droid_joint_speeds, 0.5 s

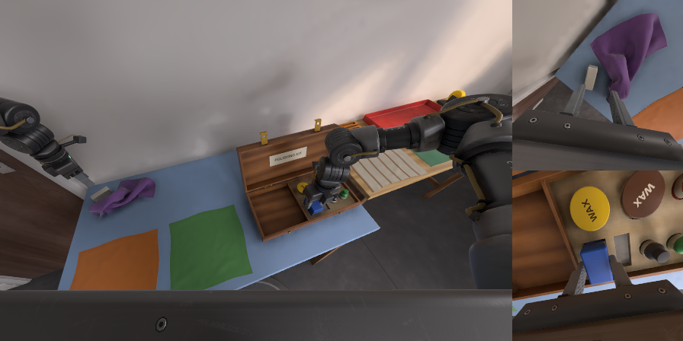R joints 91 31 -116 116 -67 -10 153, 435 -222 54, 0 0 -100, 34 -94 0, 41. L joints 105 61 -129 65 -69 17 58, 496 636 125, 0 0 -100, -61 -79 0, 44. Torso joints 740. Base. Head 0 52. Camera 126 0 649, 62 0 -78, 0 -100 0

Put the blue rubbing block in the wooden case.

[0.01, 0.00, 0.00, 0.01, 0.00, 0.01, 0.00, 0.67, -0.33, -0.05, 0.16, -0.28, 0.11, 0.04, -0.21, 0.60, -0.004, 0.000, 0.000, 0.000, 0.00, 0.00]
